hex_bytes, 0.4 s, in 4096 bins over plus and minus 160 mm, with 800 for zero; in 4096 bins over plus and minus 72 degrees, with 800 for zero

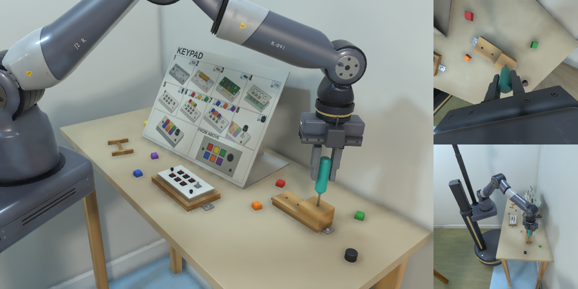R 217 387 685, -2 100 -1, 100 2 -5, 24. Camera 1308, 1 43 90, 100 -1 0

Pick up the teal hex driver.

85765956E7FB8086D1FF3
